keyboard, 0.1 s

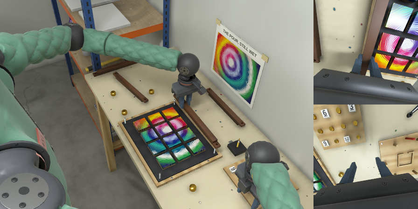R 277 916 522, 0 100 0, 47 0 -88, 57. L 112 960 985, -1 100 0, -89 -1 -46, 21. Base. Camera 1029, -1 70 72, 100 1 0

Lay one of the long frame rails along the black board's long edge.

L> a3 f1 s2 q1 x21
